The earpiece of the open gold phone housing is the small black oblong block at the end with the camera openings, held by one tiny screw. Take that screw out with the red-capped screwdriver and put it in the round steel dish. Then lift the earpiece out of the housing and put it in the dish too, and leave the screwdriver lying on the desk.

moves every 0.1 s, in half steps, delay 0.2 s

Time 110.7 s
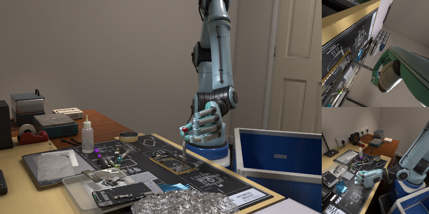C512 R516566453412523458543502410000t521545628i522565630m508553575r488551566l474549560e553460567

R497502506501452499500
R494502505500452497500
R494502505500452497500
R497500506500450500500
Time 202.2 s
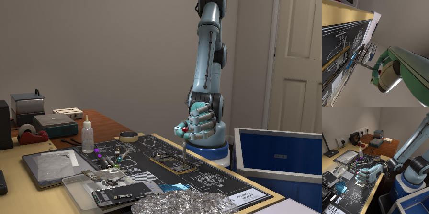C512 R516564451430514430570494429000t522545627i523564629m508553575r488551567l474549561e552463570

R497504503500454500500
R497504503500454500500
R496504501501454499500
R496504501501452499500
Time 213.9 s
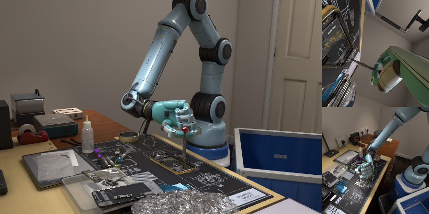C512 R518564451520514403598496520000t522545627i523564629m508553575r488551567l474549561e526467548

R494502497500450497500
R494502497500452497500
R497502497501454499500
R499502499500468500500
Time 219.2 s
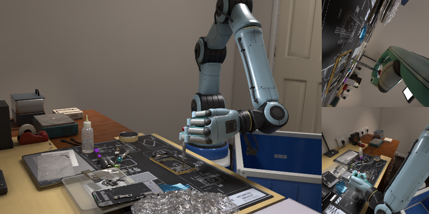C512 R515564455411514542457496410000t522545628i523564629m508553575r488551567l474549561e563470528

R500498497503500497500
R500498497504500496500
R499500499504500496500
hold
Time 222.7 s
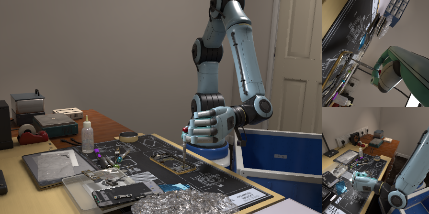C512 R515564454402515509491500400000t521545627i523564629m508553575r488551567l474549561e560465544

R500502506500452500500
R497504503501450499500
R497504503501450499500e480502579
R498502504500450500500
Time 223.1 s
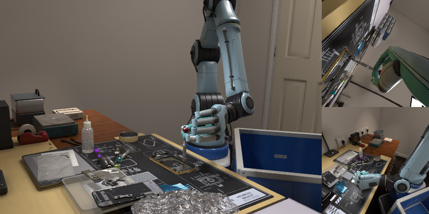C512 R515564453403515480520500402000t521545627i523564629m508553575r488551567l474549561e555463556

R500502506500450500500
R500502506500450500500
R497504506501450499500
R496504504501452499500
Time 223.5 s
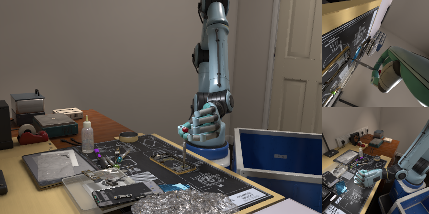C512 R515564452413515453548500412000t521545627i523564629m508553575r488551567l474549561e553463569

R497504506500452500500
R498502504500452500500
R500504506500450500500
R497504503501450499500
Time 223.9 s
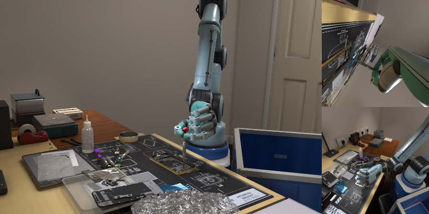C512 R516564451430515430571500429000t522545627i523564629m508553575r488551567l474549561e553464574

R497504503501450499500
R496502501501450499500
R497502503500450500500
R496502501500450500500
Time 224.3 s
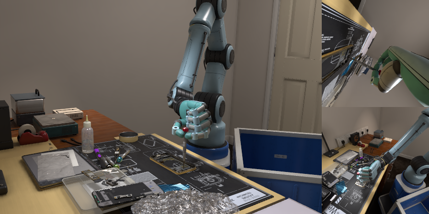C512 R517564451453515413588500453000t522545627i523564629m508553575r488551567l474549561e549463569

R496502501500452500500
R496502501500452500500
R497502503500450500500
R497502500500450500500
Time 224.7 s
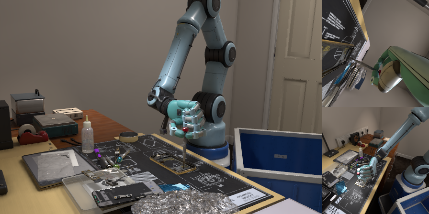C512 R517564451481515403598501481000t522545627i523564629m508553575r488551567l474549561e541464560

R497502500500450500500
R497504500500452500500
R496502501500450500500
R496502498501450499500
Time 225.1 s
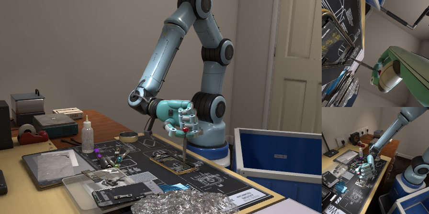C512 R519564451509515402600501510000t522545627i523564629m508553575r488551567l474549561e530466552

R496502498501450499500
R499502499500452500500
R497502497500452500500
R497502497500454500500
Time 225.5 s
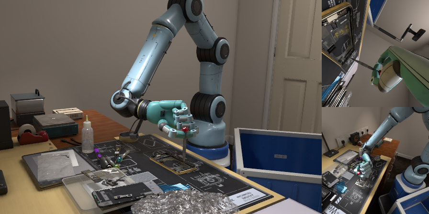C512 R519564451538516409592500538000t522545627i523564629m508553575r488551567l474549561e521470543

R499502499500466500500
hold
hold
R500502500
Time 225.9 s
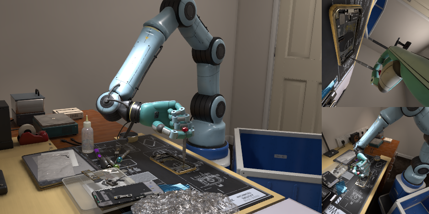C512 R520564452560516422579501561000t521545627i523564629m508553575r488551567l474549561e515474534

hold
hold
R500496500
R499492501499502499500
R500490500499512499500
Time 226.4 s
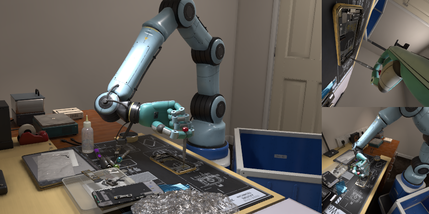C512 R520564452562516423578501563000t521545627i523564629m508553575r488551567l474549561e514475533

R503494500500524500500
R503496500500540500500
R503498500500554500500
R503498500500568500500
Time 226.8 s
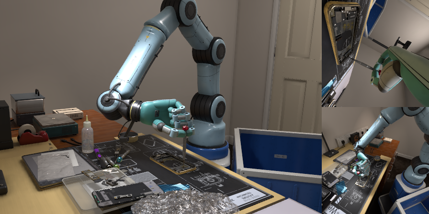C512 R520563451555516418583501556000t522545627i523564629m508553575r488551567l474549561e516473535

R504500502500578500500
R506498500499588501500
R504500502499594501500
R503500503500590500500t502514493
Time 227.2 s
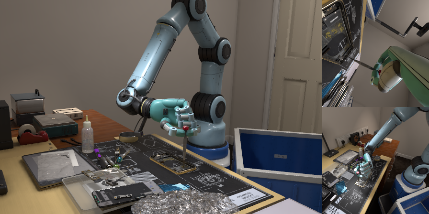C512 R519563450518515403598500519000t522545627i523564629m508553575r488551567l474549561e526467547

R503502506500582500500
R503500503500576500500
R503500503500568500500
R503500503500560500500
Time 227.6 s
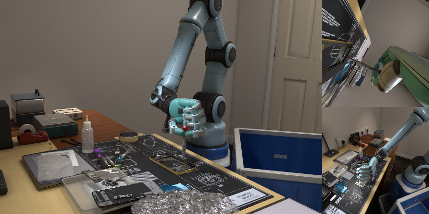C512 R517563450467514407594501467000t522545627i523564629m508553575r488551567l474549561e544463563

R503502503500554500500e531516556
R504500502500550500500
R504500499500550500500
R503500497501550499500
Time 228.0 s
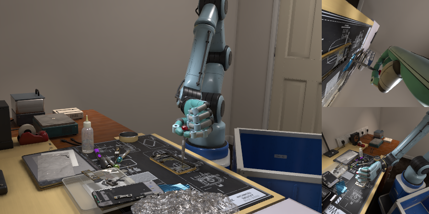C512 R515563451436514424577500436000t522545627i523564629m508553575r488551567l474549561e553464574

R503500497501550499500e493492471
R504500499500550500500e494480440
R503500497500554500500e500476415
R500500497500562500500
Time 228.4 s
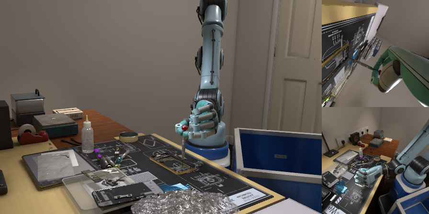C512 R515563451417515446555500416000t522545627i523564629m508553575r488551567l474549561e553466576

R500500497500568500500
R503500497500574503500
R503502497501580501500
R504502496501580501500
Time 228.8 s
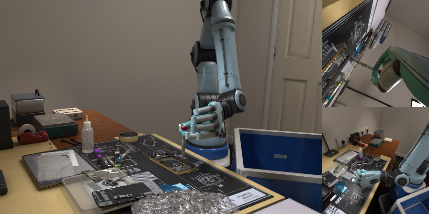C512 R514563453404516479521499402000t522545627i523564629m508553575r488551567l474549561e554463561

R503504497500576500500
R504504496501564501500
R503504497501552501500
R503502497501536501500
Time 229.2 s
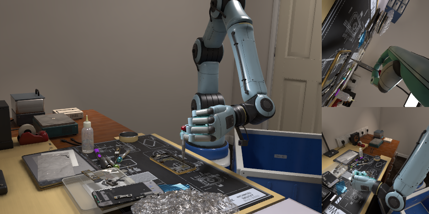C512 R514563454404516524476499403000t522545627i523564629m508553575r488551567l474549561e560466541

hold
R501500501499508501500
R501500501
hold
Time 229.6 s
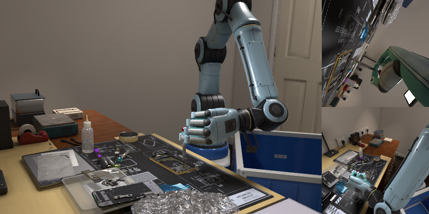C512 R514564455411515542457500410000t522545627i523564629m508553575r488551567l474549561e563469529

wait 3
R499500499
R500500497
hold
hold
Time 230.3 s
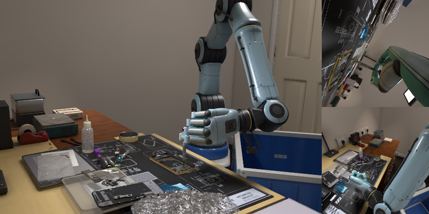C512 R515564455411515543456499410000t522545627i523564629m508553575r488551567l474549561e563470529

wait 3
R499500499
hold
R497502500
R499504501
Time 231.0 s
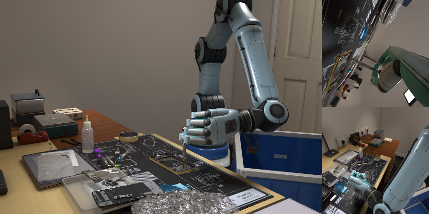C512 R514564455411515543456499410000t522545627i523564629m508553575r488551567l474549561e563470528

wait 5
R500500500
R500496500
hold
R501498501
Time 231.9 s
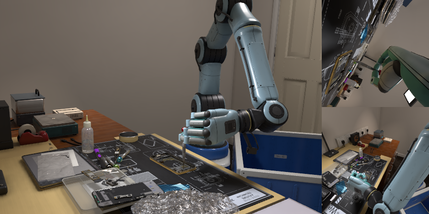C512 R514564455411515543456499410000t521545627i523564629m508553575r488551567l474549561e563470528

hold
hold
hold
hold
hold
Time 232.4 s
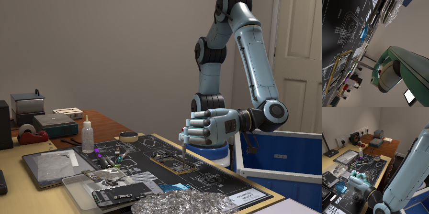C512 R514564455411515543456499410000t521545627i523564629m508553575r488551567l474549561e563470528

R501500499
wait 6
R500502500
R499504499
hold
hold
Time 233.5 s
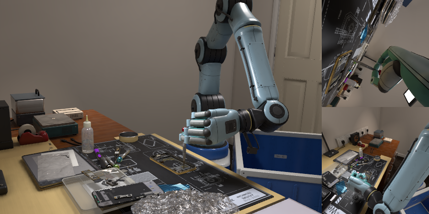C512 R515564455411515543456499410000t521545627i523564629m508553575r488551567l474549561e563470528

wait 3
R500504503500492500500
R501504504500484500500
R503504506500472500500
R501504504500462500500
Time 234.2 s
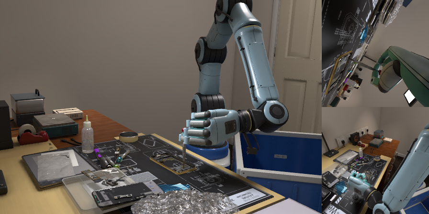C512 R514564454411515542457499410000t521545627i523564629m508553575r488551567l474549561e563470528

R503504506499454501500
R503502506499452501500
R501502507497452500500
R500502506499452499500
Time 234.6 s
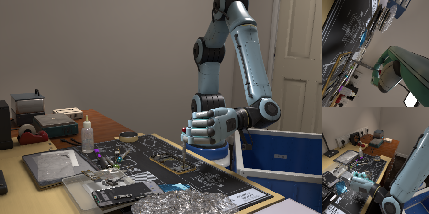C512 R514565454404515523476498403000t521545627i523564629m508553575r488551567l474549561e561467537

R498504507499452499500
R500504506500452500500
R500504506500452500500e476496580
R498502504500450500500
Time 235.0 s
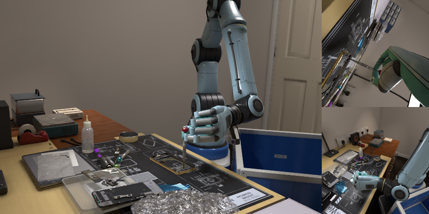C512 R514564453401515495505497400000t521545627i523564629m508553575r488551567l474549561e558464549

R498502504500450500500
R498502504500450500500
R498504504501452499500
R498504504501452499500
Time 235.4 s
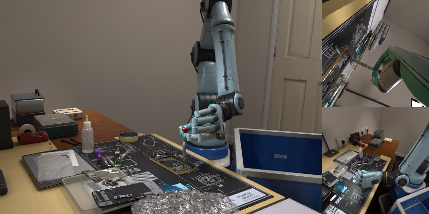C512 R515564452407515467533497406000t521545627i523564629m508553575r488551567l474549561e554463562

R497504503501452499500
R497504506500454500500
R500504506500468500500
R500504506
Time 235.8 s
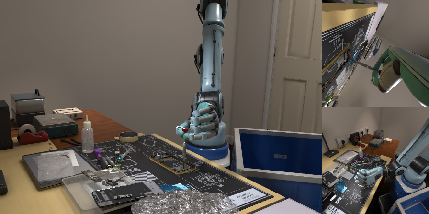C512 R515564451420515442559497419000t521545627i523564629m508553575r488551567l474549561e553464572

R500504500501494499500
hold
hold
hold
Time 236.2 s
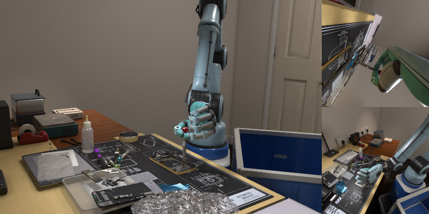C512 R516564452429515431569497428000t521545627i523564629m508553575r488551567l474549561e553464573

R499502499500492500500
R497502500500484500500
R497502500500472500500
R496504501500464500500
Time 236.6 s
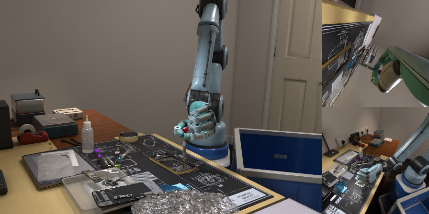C512 R516564451431516429571497430000t521545627i523564629m508553575r488551567l474549561e553464573

R497504503500456500500
R497502503500454500500
R499504501500452500500
R497504500500452500500
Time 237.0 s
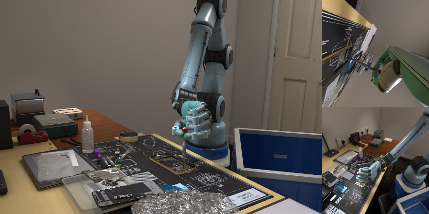C512 R516564451448515416585497447000t521545627i523564629m508553575r488551567l474549561e551463570

R494504500501452499500
R493502501500452497500
R494502500500452497500
R499504501500452500500
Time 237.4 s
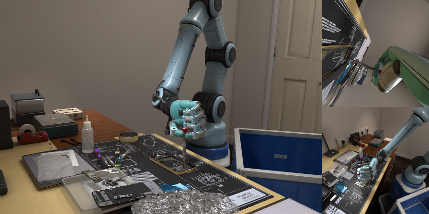C512 R517564451473516405596497473000t521545627i523564629m508553575r488551567l474549561e544463563

R497504500500452500500
R496504501500454500500
R497504500500452500500
R497504500500452500500
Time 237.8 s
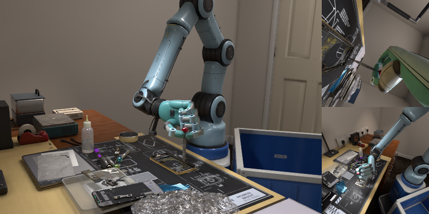C512 R518565451501516401600497501000t521545627i523564629m508553575r488551567l474549561e534465554

R499504499500452500500
R496504498499452499500
R496504498499452499500
R494504497500452497500
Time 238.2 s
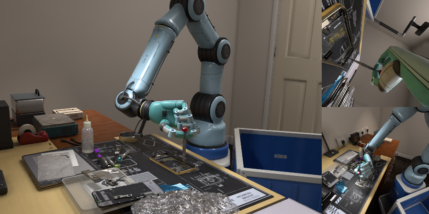C512 R519565451529516406596497529000t521545627i523564629m508553575r488551567l474549561e524468546

R499504496501452499500
R500504497500456500500
R500504497500470500500
R500504500499484499500
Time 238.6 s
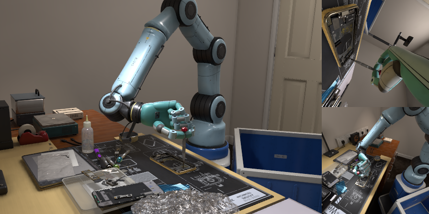C512 R519565451554516418584497554000t521545627i523564629m508553575r488551567l474549561e516473537

hold
hold
hold
R500498497500500500500
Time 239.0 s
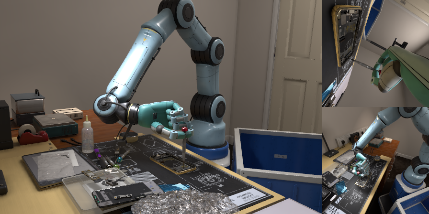C512 R520565452562516423578497563000t521545627i523564629m508553575r488551567l474549561e513476532

R500492497500502500500
R501492499500512500500
R500494500499524499500
R501496501499540499500
R503498500500554500500
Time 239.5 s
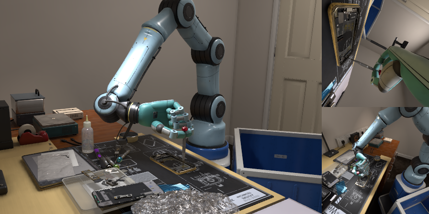C512 R519564451559516421580497560000t521545627i523564629m508553575r488551567l474549561e514475533

R504498502500568500500
R506498503499578501500
R506498503499588501500
R504500502500594500500
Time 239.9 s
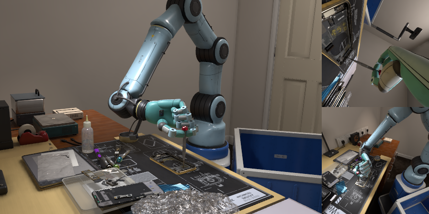C512 R519563450531516406595496530000t521545627i523564629m508553575r488551567l474549561e521470542

R503500503500590500500
R503502506500582500500
R503500503501576501500
R504500502503568500500
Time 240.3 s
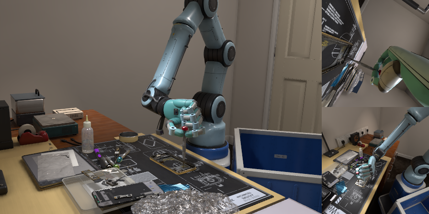C512 R517563450478515403597496478000t521545627i523564629m508553575r488551567l474549561e539464558

R503500503500560500500e551510570
R503500503500554500500
R504500502500552500500
R506498500500552500500
